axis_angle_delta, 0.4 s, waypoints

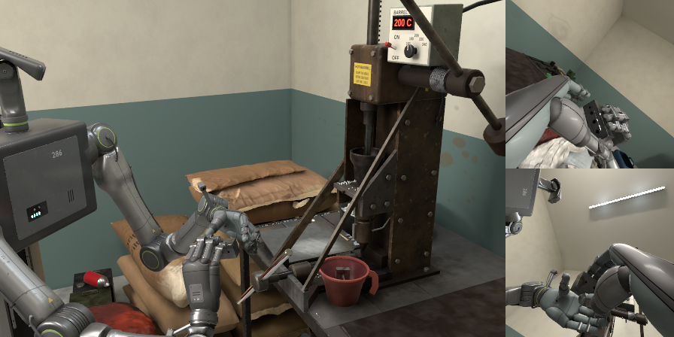R 638 12 276, -11 98 18, -25 -20 95, 33, tips 18 27 148, 24 78 149, 4 77 149, -15 77 145, -32 74 129. L 652 51 285, 14 -98 -17, -97 -11 -20, 114, tips 18 11 148, 25 -122 149, 5 -122 149, -15 -122 145, -33 -121 123. Camera 1165 -909 817, -39 87 -30, 92 40 -3

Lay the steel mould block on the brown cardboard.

right position: 0.0 0.0 0.2; rotation: 0.31 -0.95 -0.01 0.3; gripper: 1.9; thumb: 0.2 4.8 -2.0; index: -0.1 -2.4 -0.9; middle: 0.1 -1.0 -0.4; ring: 0.0 -0.4 -0.1; little: 0.0 0.0 0.0
left position: 0.2 -2.2 -0.3; rotation: 0.68 -0.09 0.72 0.6; gripper: 11.4; thumb: 0.0 0.0 0.0; index: 0.0 0.0 0.0; middle: 0.0 0.0 0.0; ring: 0.0 0.0 0.0
